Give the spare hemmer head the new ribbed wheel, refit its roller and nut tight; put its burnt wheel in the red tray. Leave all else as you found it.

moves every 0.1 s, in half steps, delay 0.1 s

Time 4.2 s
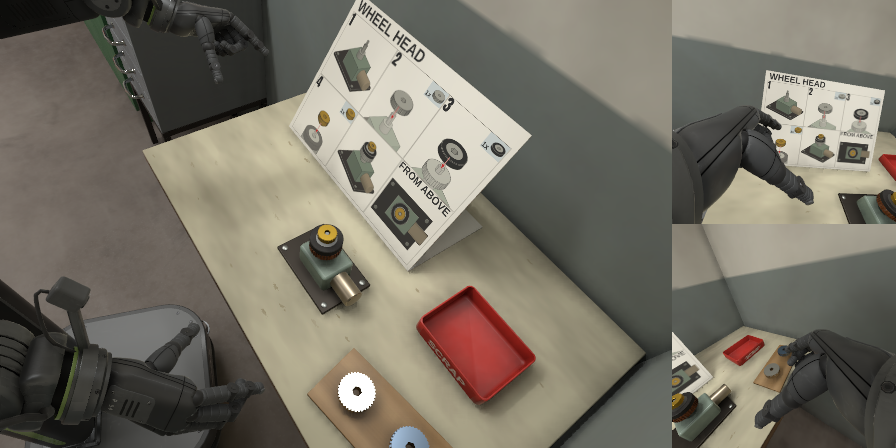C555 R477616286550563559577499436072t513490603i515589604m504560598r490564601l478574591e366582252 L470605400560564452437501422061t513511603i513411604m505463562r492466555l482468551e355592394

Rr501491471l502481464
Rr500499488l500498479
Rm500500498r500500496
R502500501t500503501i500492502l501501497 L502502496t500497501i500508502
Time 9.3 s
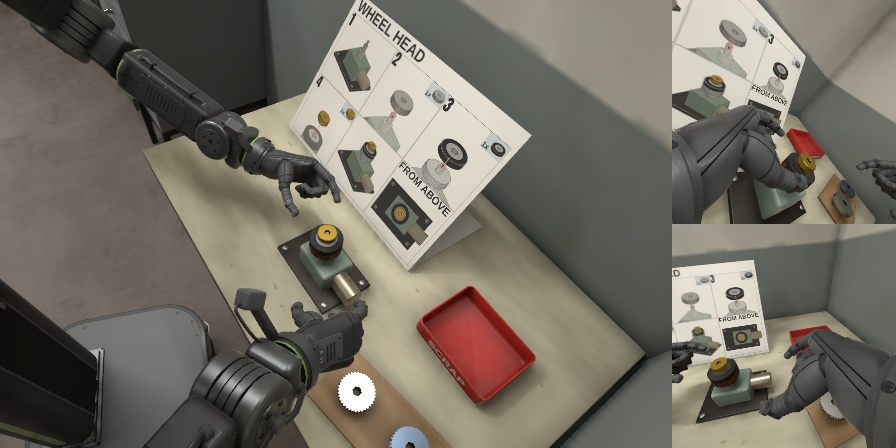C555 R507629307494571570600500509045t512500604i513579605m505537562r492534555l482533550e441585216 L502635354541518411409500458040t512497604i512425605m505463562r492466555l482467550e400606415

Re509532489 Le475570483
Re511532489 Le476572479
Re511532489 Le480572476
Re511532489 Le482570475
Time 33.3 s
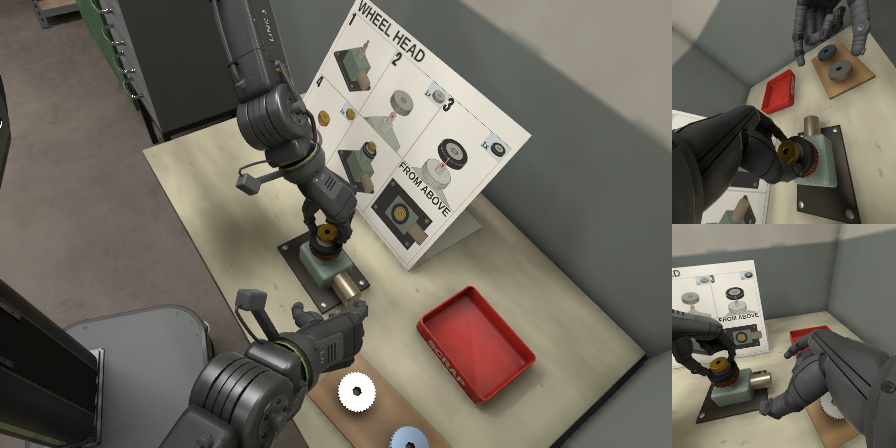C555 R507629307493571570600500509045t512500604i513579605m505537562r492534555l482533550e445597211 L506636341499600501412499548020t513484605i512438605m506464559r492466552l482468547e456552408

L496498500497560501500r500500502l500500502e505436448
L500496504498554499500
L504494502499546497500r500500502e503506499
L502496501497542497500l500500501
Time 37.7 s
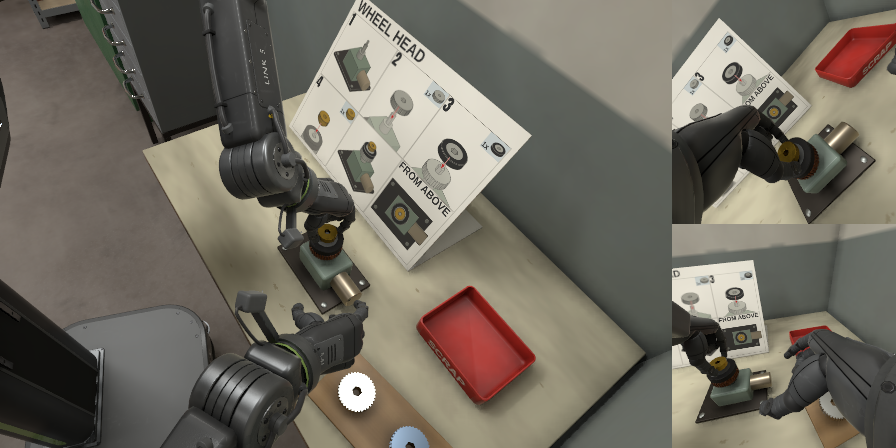C555 R507629307493571570600500509045t512500604i513579605m505537562r492534555l482533550e445598211 L507636341499600500406499466018t512482604i513440605m506463553r491464547l482465543e462552391

L496498505498644499500i500499500e464494589
L497498503499622497500t500502500m500501502r500500501l500500501
L497496501499594497500t501501500i500499500m500500505r500501505l501502502
L497496501498574499500m500500505r500501504l500501504
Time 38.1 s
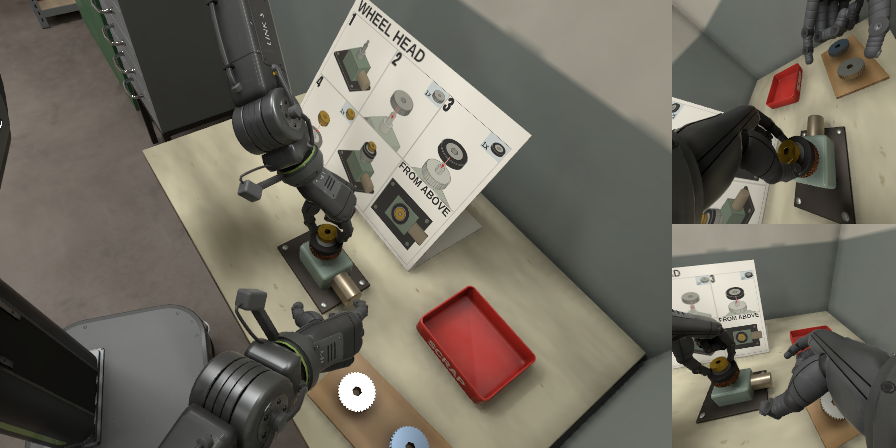C555 R507629308493571570600500509045t512500604i513579605m505537562r492534555l482533550e445598211 L506636341499600501409499540020t512484604i513439605m506463554r491465548l482466544e456552407

L496498500497564501500m500500505l500501503
L497498503497560501500m500500505r501502503e506436446
L501496503498552499500l501500501e505460463
L504494500497546497500r500501503l501500501e500516511
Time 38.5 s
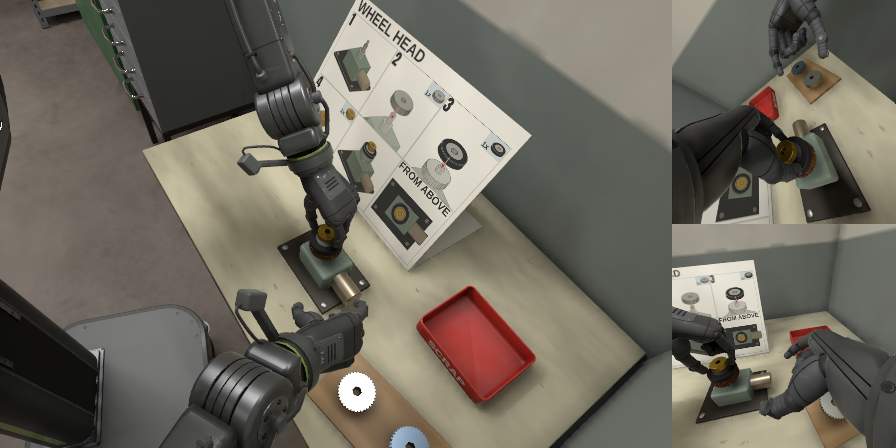C555 R507629307493571570600500509045t512500604i513579605m505537562r492534555l482533550e445598211 L506636341498600501430498571020t513484604i513438605m506463561r492467552l482467547e456545405

L503496499499542497500l500500501
L497498501498542499500l500500501e490602570
L496498505500542500500r500499501l500500501e487606562
L498498506498542499500l500500501
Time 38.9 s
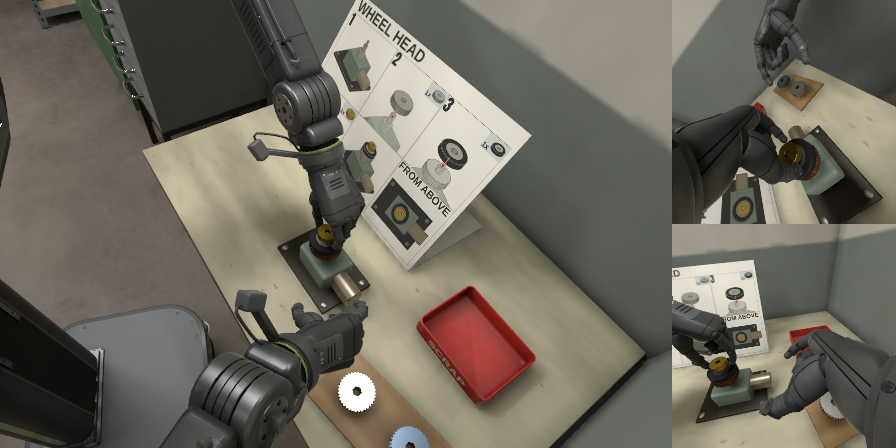C555 R507629307493571570600500509045t512500604i513579605m505537562r492534555l482533550e445598211 L507636341500600501449499586021t513484604i513438605m506463562r492467555l482467548e455551408

L498498504500546500500l500500501
L498500504500572500500
L497500501500604500500t500498500i500502500l501500501
L497500501497630501500t500495500i500505500
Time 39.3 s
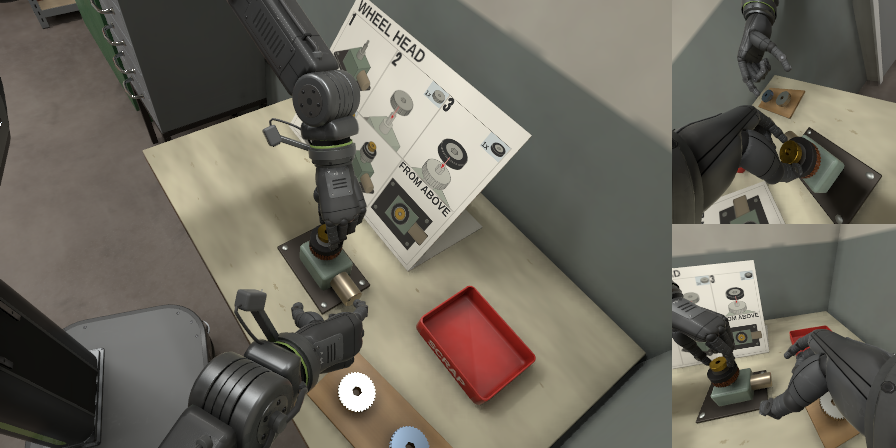C555 R507629307493571570600500509045t512500604i513579605m505537562r492534555l482533550e445598211 L507636341500600502478498597021t513484604i513438605m506463562r492466555l482467549e454565413

L496498498497638501500t500495500
L494498498496602500500t500499500i500501500
L494498498497548501500t500495499i501507499r500500499l500500499
L496498500500474500500t501487497i502513497m500500497r500500497l500500498e493490521
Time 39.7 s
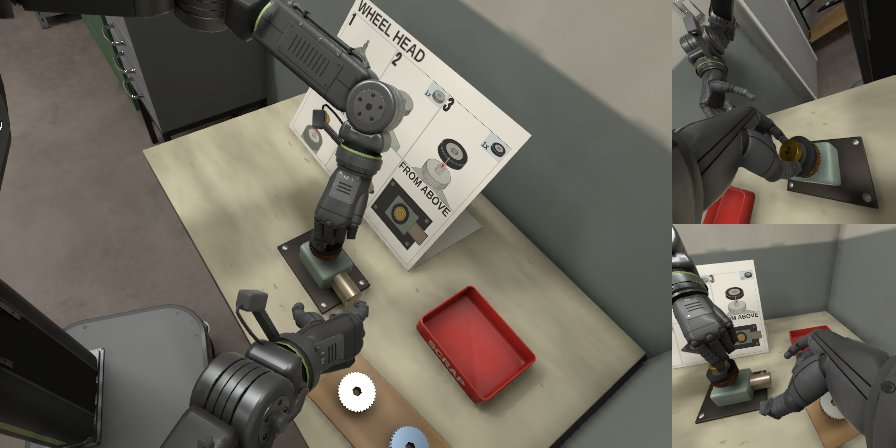C555 R507629307493571570600500509045t512500604i513579605m505537562r492534555l482533550e445598211 L507636341500600500543500590017t513481605i512440605m506463562r492466555l482467550e459576402

L497498503503414499500t501482495i502516495
L497498503503376499500l501500498
L497498501501360498500t502481495i502517495m500500497r500500498l501500498e471420572
L496496498496376498500t503482495r500500498
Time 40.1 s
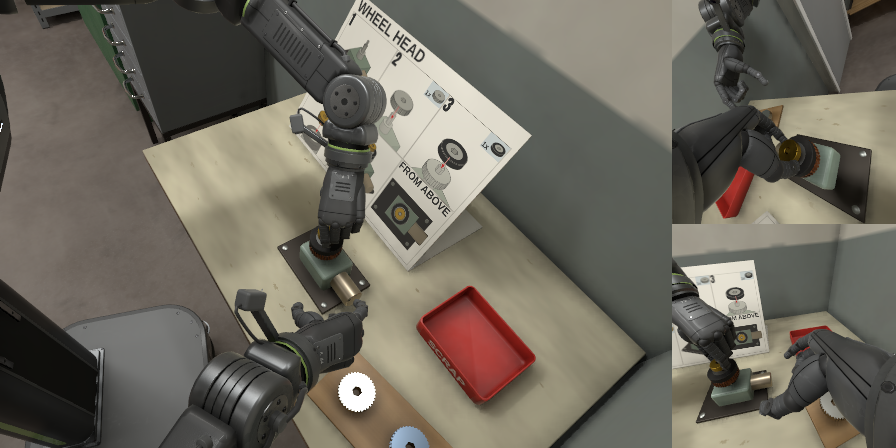C555 R507629307493571570600500509045t512500604i513579605m505537562r492534555l482533550e445598211 L507636341500600503500497600014t512479604i513442605m506463559r492466552l483467547e456574408

L496496498494398498500m500500497r500500498l500500498e497386501
L496496500494420498500m500500497r500500498l500500498
L496496500496430498500e510392452
L491498501497426501500m500500498r500499498l500499498e504448476
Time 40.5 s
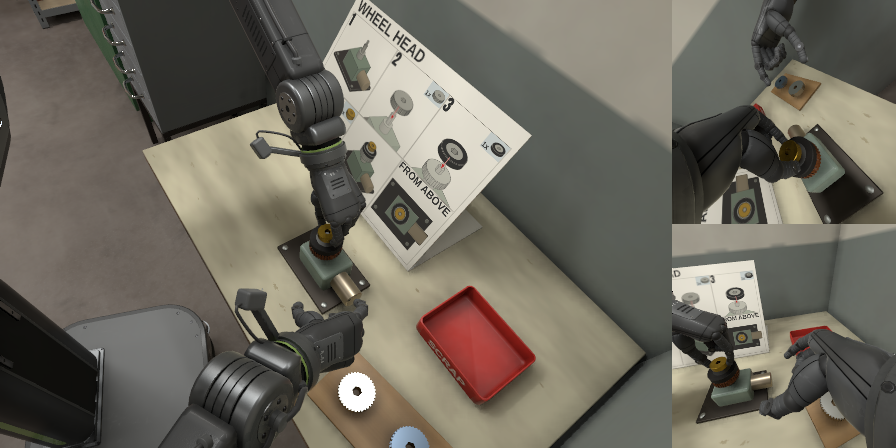C555 R507629308493571570600500509045t512500604i513579605m505537562r492534555l482533550e445598211 L507636341500600501445499583014t512480604i512443605m506463555r492467550l482467545e455557412

L492498499499410502500
L496498500498392499500
L499496502500374496500e513556490
L500496500500360496500t507483496m500499499r499499499l500499499
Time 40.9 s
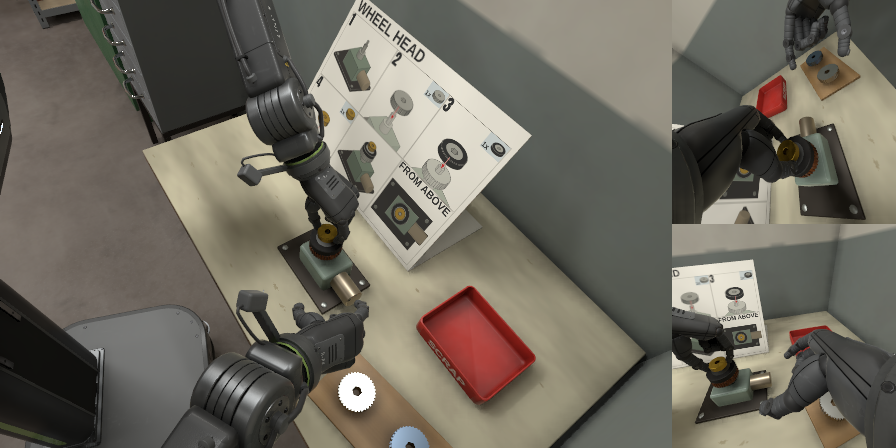C555 R507629307493571570600500509045t512500604i513579605m505537562r492534555l482533550e445598211 L506636341498600501412498547013t510478604i512442605m506463553r492466548l482466543e455553410

L498496499500354496500e536532426
L496496498501350498500e541498389
L498498499501350498500e538472366
L498498499503358497500t503488497i502512497r500499499e528464358
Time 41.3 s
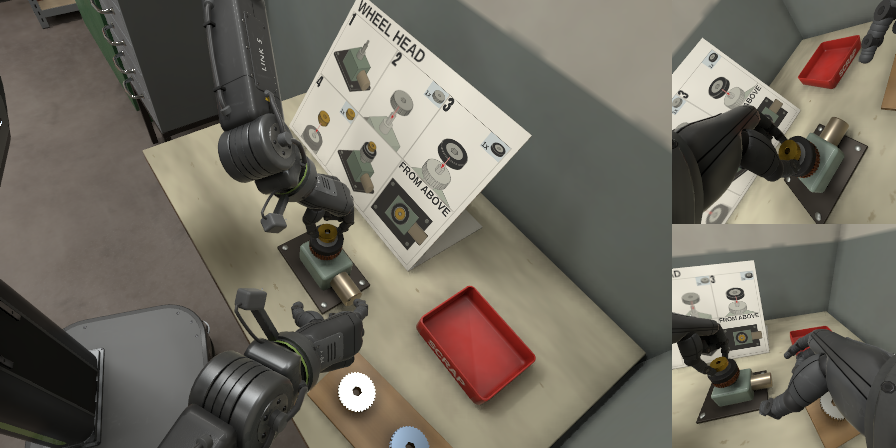C555 R507629308493571570600500509045t512500604i513579605m505537562r492534555l482533550e445598211 L507636341499600499405498469014t512479605i512442605m506462553r491465547l482465543e460558401

L496496498503402497500t501496499i501504499r500499500
L496496498504458500500t500501500i500499500r500501500
L498498499502532501500i500499500r500501500
L497498503502590501500t501502500i500499500
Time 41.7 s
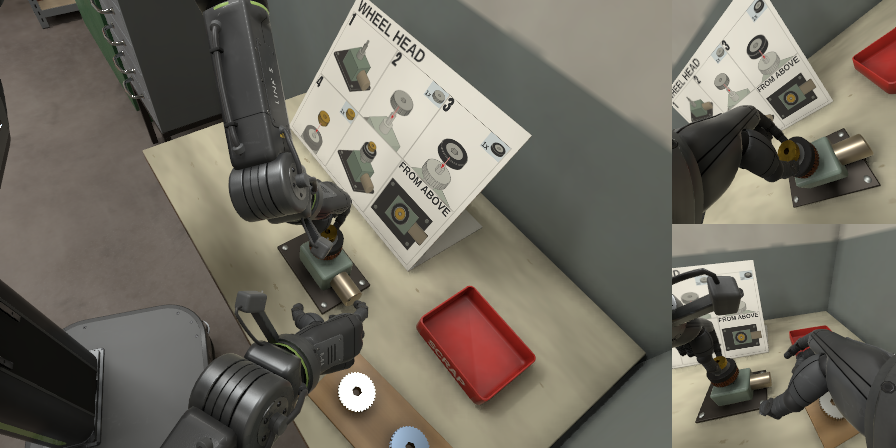C555 R507629307493571570600500509045t512500604i513579605m505537562r492534555l482533550e445598211 L507636341500600500431500428017t511480605i512440605m506462552r491465547l482465543e463554384

L495498502500626500500t501502500i500498500e477500603
L493498501500642500500t500503500i500497500e467534634
L495498502500648500500t500503500i500498500e460542633
L498498504500646500500m500501504r500501502l500500502
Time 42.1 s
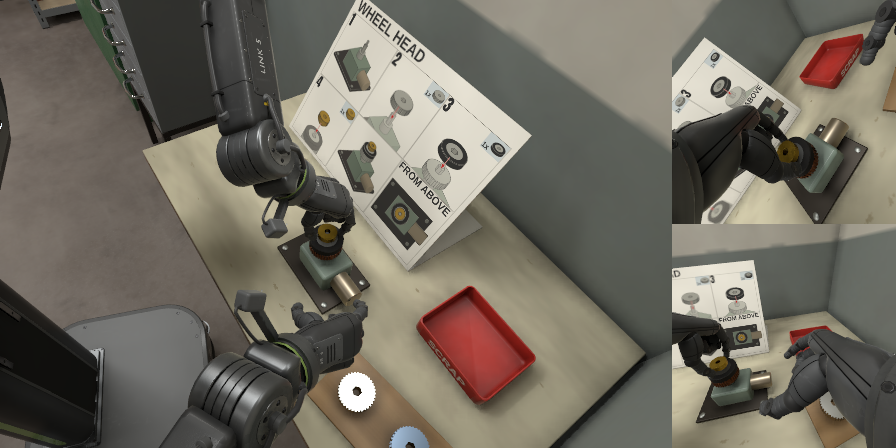C555 R507629307493571570600500509045t512500604i513579605m505537562r492534555l482533550e445598211 L507636341499600500401499486021t512483605i512438605m506462552r491465547l482465542e460553397

L498496504499628497500t500501500m500501505r500501505l500501502
L497498503496608498500m500500505l501502505
L497496503496592498500m499500505l500501503
L501496503498582499500m499500504r500500502e500460485
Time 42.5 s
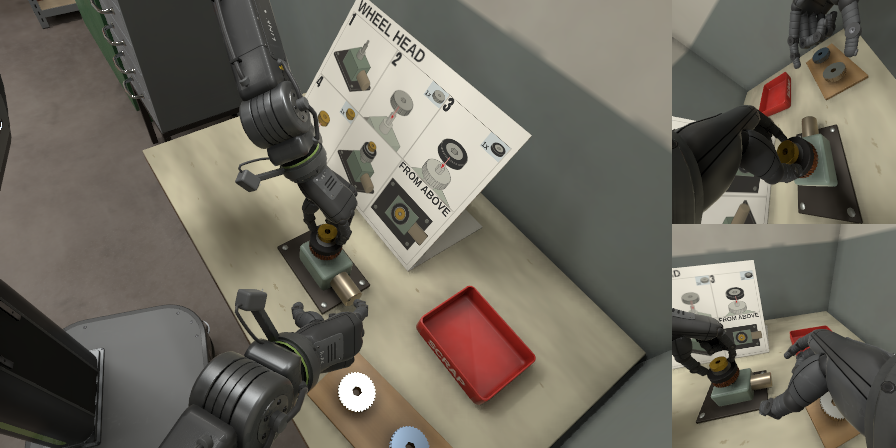C555 R507629307493571570600500509045t512500604i513579605m505537562r492534555l482533550e445598211 L506636341499600501416498554022t512485605i512437605m506463558r492466552l482467546e455554410

L506494502497574497500t500499500m500501503r500500502l500500501
L506494501497570497500m500500502l500500501e493566532
L502496501496568498500r500500502l500500501e489612545
L497498503498574499500m500500501l500500501
